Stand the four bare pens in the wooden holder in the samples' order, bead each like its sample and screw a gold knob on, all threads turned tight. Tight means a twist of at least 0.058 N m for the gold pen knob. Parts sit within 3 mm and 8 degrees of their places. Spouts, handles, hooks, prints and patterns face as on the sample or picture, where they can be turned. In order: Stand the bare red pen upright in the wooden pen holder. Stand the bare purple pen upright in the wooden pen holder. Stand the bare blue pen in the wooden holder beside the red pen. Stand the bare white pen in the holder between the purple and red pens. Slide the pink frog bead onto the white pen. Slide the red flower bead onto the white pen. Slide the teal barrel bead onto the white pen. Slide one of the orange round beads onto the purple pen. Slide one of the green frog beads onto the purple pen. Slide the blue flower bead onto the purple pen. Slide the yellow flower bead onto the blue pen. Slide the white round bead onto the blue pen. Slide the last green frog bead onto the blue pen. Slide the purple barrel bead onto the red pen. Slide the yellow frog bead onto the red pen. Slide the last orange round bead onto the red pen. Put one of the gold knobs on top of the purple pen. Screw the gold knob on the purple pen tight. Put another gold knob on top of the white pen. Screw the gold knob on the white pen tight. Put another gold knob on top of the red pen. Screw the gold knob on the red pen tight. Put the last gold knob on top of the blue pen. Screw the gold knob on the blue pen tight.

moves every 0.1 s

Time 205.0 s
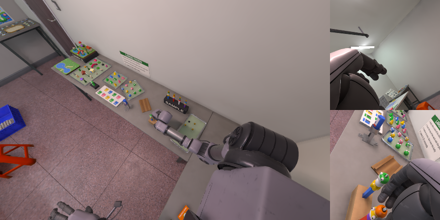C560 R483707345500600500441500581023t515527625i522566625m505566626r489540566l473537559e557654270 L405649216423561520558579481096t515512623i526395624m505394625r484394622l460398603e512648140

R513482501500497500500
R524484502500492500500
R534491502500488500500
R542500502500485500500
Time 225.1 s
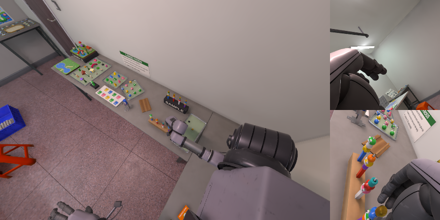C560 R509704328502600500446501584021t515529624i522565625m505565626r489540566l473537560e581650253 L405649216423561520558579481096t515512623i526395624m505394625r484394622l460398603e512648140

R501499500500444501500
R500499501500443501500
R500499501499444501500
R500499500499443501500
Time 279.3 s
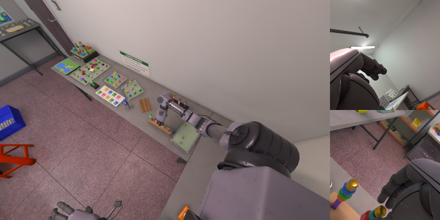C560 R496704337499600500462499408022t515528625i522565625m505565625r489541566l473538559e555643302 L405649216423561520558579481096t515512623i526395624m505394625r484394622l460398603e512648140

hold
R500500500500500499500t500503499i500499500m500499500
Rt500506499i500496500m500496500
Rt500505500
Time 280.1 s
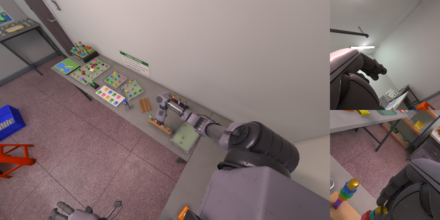C560 R496704337500600500463500407011t515533625i522559626m505559625r489541566l473538559e554643302 L405649216423561520558579481096t515512623i526395624m505394625r484394622l460398603e512648140

Rt500503499i500498499m500499500
Rt501509497i500495498m500498498r500500499l500500499
Rt501512496i499494499m500497498r500500497l500500497
R500500500500504500500m500496498
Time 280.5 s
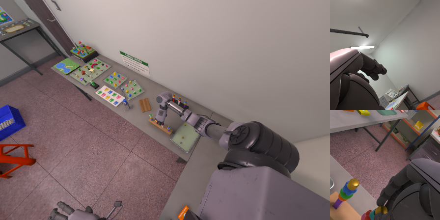C560 R496704337500600500463500407009t515535624i521559625m505558625r489541564l473538558e554643302 L405649216423561520558579481096t515512623i526395624m505394625r484394622l460398603e512648140

R500500500500522500500r500500497
R501500500501542500500t501509497r500500497l500500498
R502500499500554500500i499494498m500495498l500500498
R501500498500556501500t502511497i499493498r500500497l500500498
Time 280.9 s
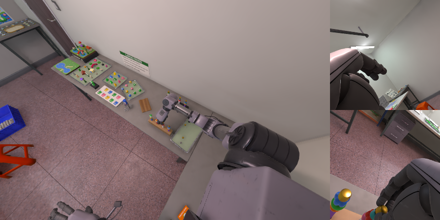C560 R496704337501600500423501436008t514535624i521559626m505558625r489541561l473538555e569643300 L405649216423561520558579481096t515512623i526395624m505394625r484394622l460398603e512648140

R500500499500557501500t502513496i499492497m500494497l500501498
R499500499500557501500r500501497l500501498
R499500499501556501500l500501498
R499500499501556501500t503514496r500501498l500501498
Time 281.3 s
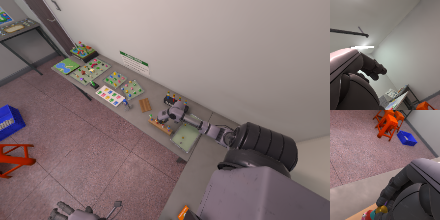C560 R496704337501600499401501511008t514535624i521558625m505558624r488541557l473539553e582646285 L405649216423561520558579481096t515512623i526395624m505394625r484394622l460398603e512648140

R499500499501556500500m500495498r500501498
R499500500501556500500
R498500500501557500500
R498500500501556499500
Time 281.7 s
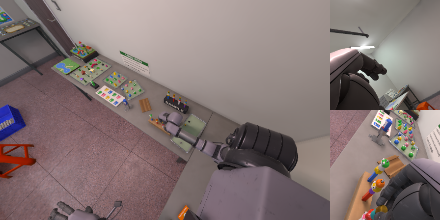C560 R496704337500600499438501579008t515535624i521558625m505558624r488542556l472539551e573652264 L405649216423561520558579481096t515512623i526395624m505394625r484394622l460398603e512648140

R498500500501556499500
R499500500501557499500
R499500500501557499500
R499499501501557499500
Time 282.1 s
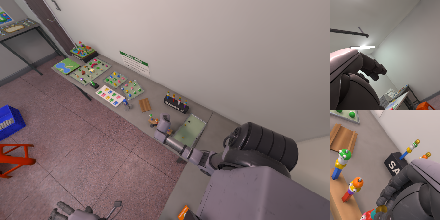C560 R496704337499600499515501599008t515536624i521558625m505558625r488542556l472539551e553654257 L405649216423561520558579481096t515512623i526395624m505394625r484394622l460398603e512648140

R499499501500556499500
R500500501500554499500
R499499501500547498500
R500499500500535498500t501510497i500494498m500496498l500501499
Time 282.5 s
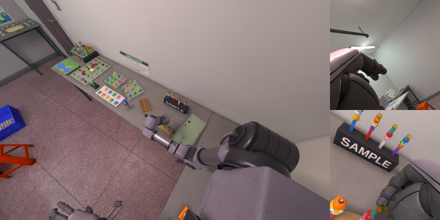C560 R496704337499600500578500563008t515536624i521558625m505558625r488542555l472539551e536652265 L405649216423561520558579481096t515512623i526395624m505394625r484394622l460398603e512648140

R500499500500520499500t500503499i500498499m500499499l500501500
Rt500499500i500501500m500501500l500499500
Rl500499501
Ri500501500m500501500
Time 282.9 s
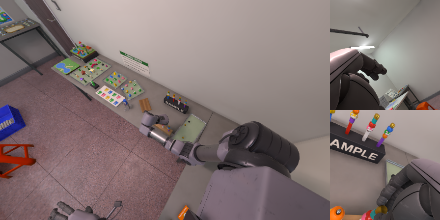C560 R496704337500600500588500548011t515534624i522560625m505559625r488542555l473539551e533650269 L405649216423561520558579481096t515512623i526395624m505394625r484394622l460398603e512648140

Rt500499500i500501500m500501500
Rt500497500i500503500m500503500
Rt500494500i500505500m500505500r500499503l500499502
Rt500496500r500498506l500499504
Ri500502500r500497506l500499505
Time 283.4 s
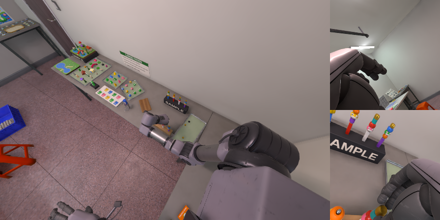C560 R496704337500600500587500549021t515529624i522565626m505564625r488541558l473538554e533650269 L405649216423561520558579481096t515512623i526395624m505394625r484394622l460398603e512648140

Rr500499506l500499505
Rr500500505
Rl500500502
hold
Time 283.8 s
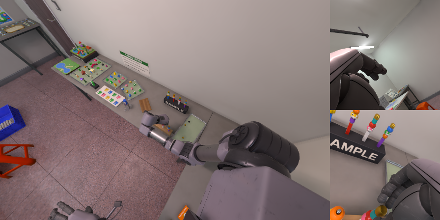C560 R496704337500600500587500549022t515529624i522565626m505565625r489540565l473537559e533650269 L405649216423561520558579481096t515512623i526395624m505394625r484394622l460398603e512648140

hold
R500500500499478500500
R500500500499456500500
R502501498500445500500
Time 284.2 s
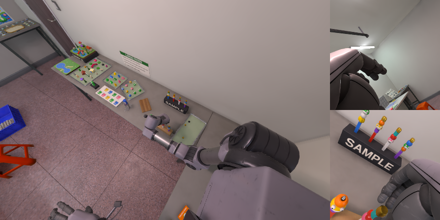C560 R496704337500600499562501579022t515529624i522565626m505565625r489540566l473538559e538652264 L405649216423561520558579481096t515512623i526395624m505394625r484394622l460398603e512648140

R501500499501445501500
R501499500501444501500
R501499500500444500500
R501500500500444500500
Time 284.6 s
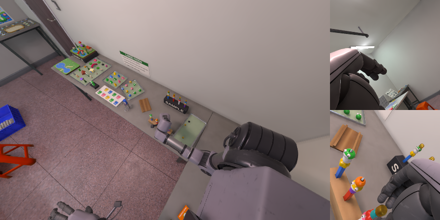C560 R496704337501600499488501599022t515529624i522565626m505565625r489540566l473538559e556654257 L405649216423561520558579481096t515512623i526395624m505394625r484394622l460398603e512648140

R501499500500443501500
R502499500500443502500
R501499501500444502500
R500499501500444501500
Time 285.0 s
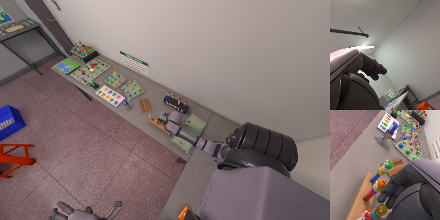C560 R496704337501600500420501560022t515529624i522565626m505565625r489540566l473538559e575651268 L405649216423561520558579481096t515512623i526395624m505394625r484394622l460398603e512648140

R500499500500444501500
R500499500499443501500
R501499501499445501500
R500498501499445501500
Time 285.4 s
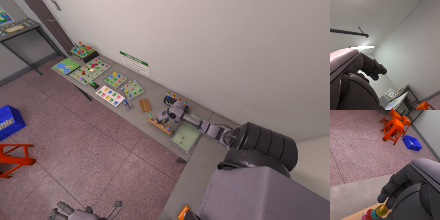C560 R497704337501600501401501484022t515529624i522565626m505565625r489540566l473538559e582645289 L405649216423561520558579481096t515512623i526395624m505394625r484394622l460398603e512648140

R500498501499444500500
R499498501499443500500
R499499501498445500500
R499499500498453500500
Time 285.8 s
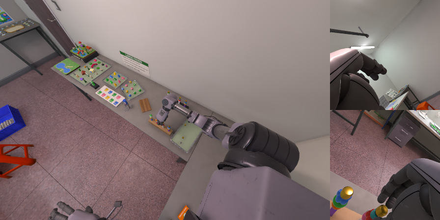C560 R497704337500600501441501419022t515529624i522565626m505565625r489540566l473538559e566643301 L405649216423561520558579481096t515512623i526395624m505394625r484394622l460398603e512648140

R499498500499465500500
R500499500499480500500
hold
R501500501500499499500
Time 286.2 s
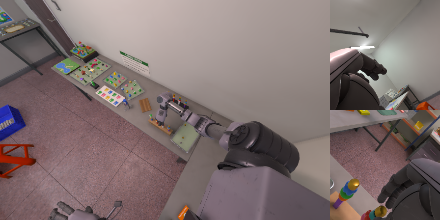C560 R496704337499600500463500407022t515529624i522565626m505565625r489540566l473538559e555643302 L405649216423561520558579481096t515512623i526395624m505394625r484394622l460398603e512648140

Rt500502500i500497500m500499501
Rt500505500i499494500m500496501
Rt500505500m500495500
Rt500505500i499494500m500494500
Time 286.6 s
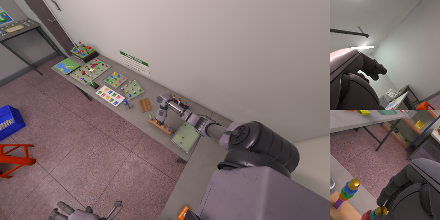C560 R497704337500600500463500407013t515533625i522560626m505561625r489540566l473538559e555643302 L405649216423561520558579481096t515512623i526395624m505394625r484394622l460398603e512648140

Rt500505500i499494500m500494500
Rt500500499i500498500m500495500
Rt501504499i500497499m500498499
Rt501510497i500495498m500497498r500500499l500500499
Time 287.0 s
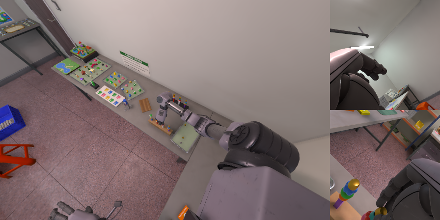C560 R497704337500600500463500407010t515532625i521558626m505558626r489540566l473538559e555643302 L405649216423561520558579481096t515512623i526395624m505394625r484394622l460398603e512648140

Rt502516495i499493497m500496497r500500497l500500497
Rm500495497
R500500500500504500500i499493497m500494497r500500497
R500500499500522500500i499492497r500500497l500500498
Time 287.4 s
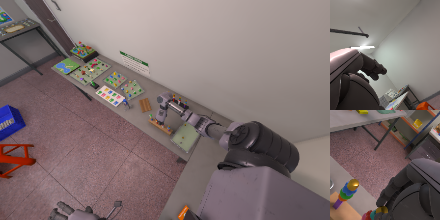C560 R496704337500600500458500409008t515535624i521557625m505558625r489540562l473538556e555643302 L405649216423561520558579481096t515512623i526395624m505394625r484394622l460398603e512648140

R500500500501542500500l500500498
R502500499500553500500t501514495m500493497r500500497l500500498
R500500499500556501500l500501498
R499500499500557501500i499491497r500501497l500501498
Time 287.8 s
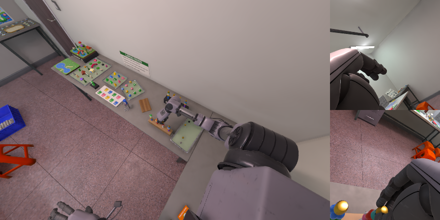C560 R497704337501600500407501462008t514535624i521557625m505558625r489540559l473538553e575643297 L405649216423561520558579481096t515512623i526395624m505394625r484394622l460398603e512648140

R499500499500557501500t502514496l500501498
R499500499501556501500
R499500499501557501500i499492498r500501499l500501499
R499500499501556501500
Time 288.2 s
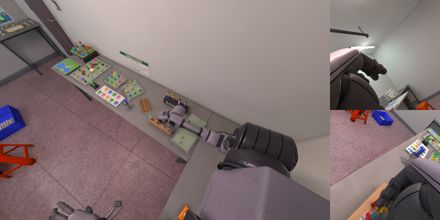C560 R496704337500600499408501540008t514535624i521557626m505558625r488542557l472539552e581648280 L405649216423561520558579481096t515512623i526395624m505394625r484394622l460398603e512648140

R499500500501555500500
R499500500501557499500
R498500500501556499500
R498500500501556499500
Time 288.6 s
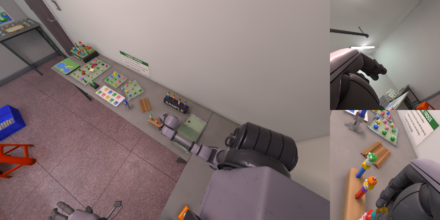C560 R496704337500600499465501594008t514535624i521556626m505558625r488542557l472540552e568653261 L405649216423561520558579481096t515512623i526395624m505394625r484394622l460398603e512648140

R499500500501557499500
R499500500501556499500
R499500501501556499500
R499500501501556499500t503515495r500501499l500501499
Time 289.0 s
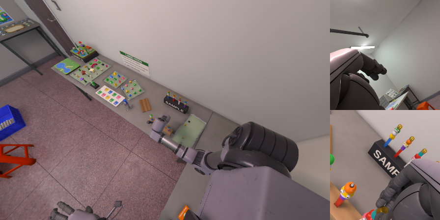C560 R496704337499600499543501590008t514535624i521556626m505558625r488542556l472540552e549654258 L405649216423561520558579481096t515512623i526395624m505394625r484394622l460398603e512648140

R500499501500555499500
R500499500500546498500
R500499500500535498500t502511497i500494498m500495498
R500499500500520499500t501504499i500498499m500498499
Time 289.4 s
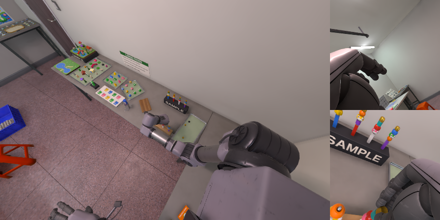C560 R496704337500600500586500551008t514535624i521557626m505558625r488543556l472540551e534651267 L405649216423561520558579481096t515512623i526395624m505394625r484394622l460398603e512648140

Rt500499500i500501500m500501500
hold
Rm500501500
Rt500499500i500501500m500501500
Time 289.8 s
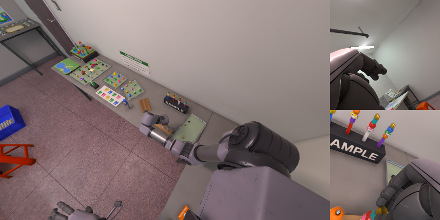C560 R496704337500600500587500549011t514533625i521558626m505560626r488543556l472540551e533651269 L405649216423561520558579481096t515512623i526395624m505394625r484394622l460398603e512648140

Rt500497500i500503500m500503500
R500500500500501500500t500494500i501509500m500506500r500499503l500499503
Rt501496500i501507499m500505500r500497506l500499504
Rt501499500i500504499m500502500r500497507l500499504
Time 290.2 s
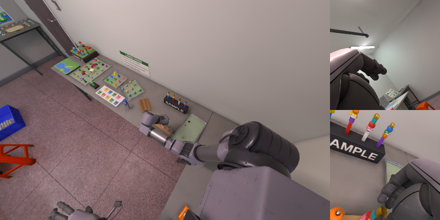C560 R496704337500600500588500548023t515528625i522566626m505565626r489541560l472539554e533650269 L405649216423561520558579481096t515512623i526395624m505394625r484394622l460398603e512648140

Rr500499506l500499504
Ri500499500r500500504l500499504
Rr500500503l500499504
hold
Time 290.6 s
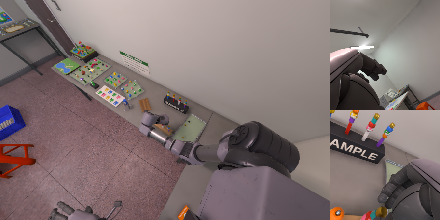C560 R496704337500600500588500548021t515529625i522565625m505565625r489540566l473538559e533650269 L405649216423561520558579481096t515512623i526395624m505394625r484394622l460398603e512648140

Rl500499501
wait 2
R500501499499477500500
R499501499499455500500
R501501497500445500500
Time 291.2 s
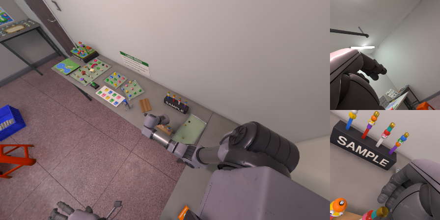C560 R496704337500600499569501572021t515529625i522565625m505565625r489540566l473537559e538652264 L405649216423561520558579481096t515512623i526395624m505394625r484394622l460398603e512648140

R500500498501444500500
R501499500501443500500
R501499499501443501500
R501499499500445501500
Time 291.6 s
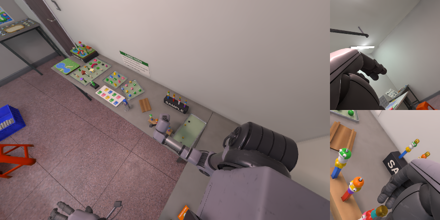C560 R496704336501600499496501600021t515529625i522565625m505565625r489540566l473537559e557654257 L405649216423561520558579481096t515512623i526395624m505394625r484394622l460398603e512648140

R501499500500444501500
R501499501500443501500
R501499501500444501500
R500499500500444502500
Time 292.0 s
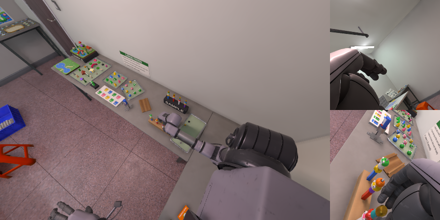C560 R496704336502600500426501567021t515529625i522565625m505565625r489540566l473537559e575652267 L405649216423561520558579481096t515512623i526395624m505394625r484394622l460398603e512648140

R501499500500443502500
R501498501499444501500
R500498501499445500500
R500498501499444501500
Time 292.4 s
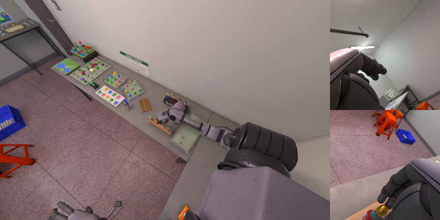C560 R496704336501600501400501493021t515529625i522565625m505565625r489540566l473537559e581645289 L405649216423561520558579481096t515512623i526395624m505394625r484394622l460398603e512648140

R500499501499444501500
R500499501499443501500
R499498501499445500500
R499499500499453500500
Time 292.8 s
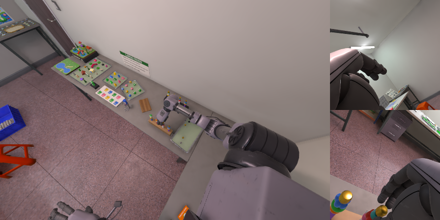C560 R497704336499600502435501424021t515529625i522565625m505565625r489540566l473537559e566643300 L405649216423561520558579481096t515512623i526395624m505394625r484394622l460398603e512648140

R499499500499464499500
R500499500499480499500
hold
hold
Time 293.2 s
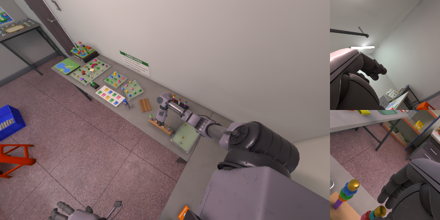C560 R497704337499600500463500407021t515529625i522565625m505565625r489540566l473537559e555643302 L405649216423561520558579481096t515512623i526395624m505394625r484394622l460398603e512648140

Rt500502500i500498500m500498500
Rt500505500i500495500m500495500
Rt500505500m500495500
Rt500505500i500495500m500494500
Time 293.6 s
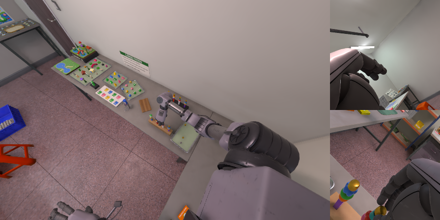C560 R497704337500600500463500407013t515533625i522561625m505561626r489540566l473537559e555643302 L405649216423561520558579481096t515512623i526395624m505394625r484394622l460398603e512648140

Rt500505500i500495500m500494500
Rt500500499i500499500m500494500
Rt501506498i500498499m500498498
Rt501512496i500496498m500497497r500500497l500500498
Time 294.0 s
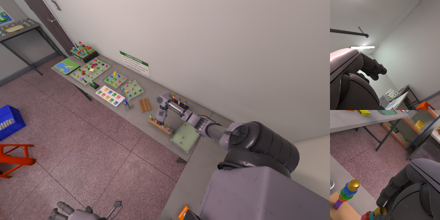C560 R496704337500600500463500407010t515533625i521559626m505557626r489540566l473537559e555643302 L405649216423561520558579481096t515512623i526395624m505394625r484394622l460398603e512648140

R500500500500503500500t501513496
R500500500500522500500t501511497i500495498r500500497l500500497
R500501500500542500500m500495498r500500497
R502501499500553500500i500494498l500500498
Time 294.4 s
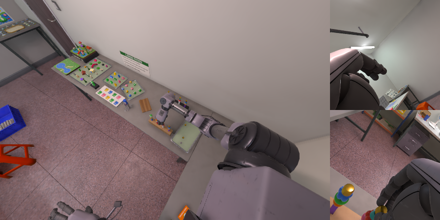C560 R497704337500600501437501422009t515535624i522559625m505558625r489540562l473537556e564643301 L405649216423561520558579481096t515512623i526395624m505394625r484394622l460398603e512648140

R500500499500555501500t502512496i499493498m500494497r500500497l500500498
R500500499500557501500t502514496r500501497l500500498
R499500499500556501500m500494497l500501498
R499500499501557501500r500501498l500501498
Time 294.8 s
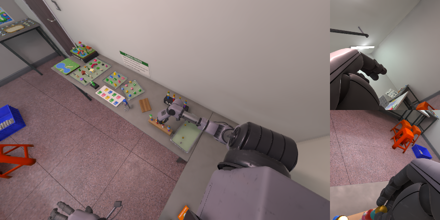C560 R496704337501600500400501490008t515536624i522559625m505558625r488541558l473538554e581645290 L405649216423561520558579481096t515512623i526395624m505394625r484394622l460398603e512648140

R499500499501556501500r500501498l500501498
R499500499501556500500
R499500500501556500500
R498500500501556500500i499492497r500501499l500501499
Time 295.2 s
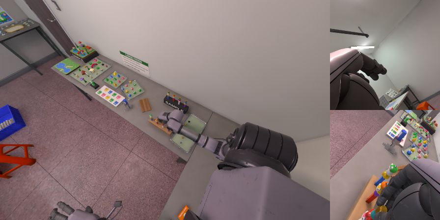C560 R496704337500600499424501565008t515536624i522559625m505558625r488542556l473539552e576651269 L405649216423561520558579481096t515512623i526395624m505394625r484394622l460398603e512648140

R499500500501556499500
R499500500501556499500
R499500500501557499500
R499500500501556499500
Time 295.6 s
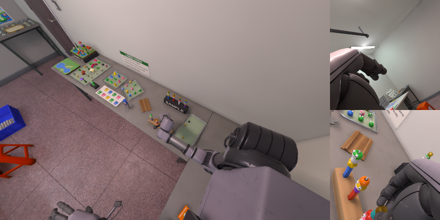C560 R496704337500600499493501600008t515536624i521559625m505558625r488543556l472540551e558654257 L405649216423561520558579481096t515512623i526395624m505394625r484394622l460398603e512648140

R499500500501557499500
R499500501500556499500
R500500501500555499500
R500499501500546498500
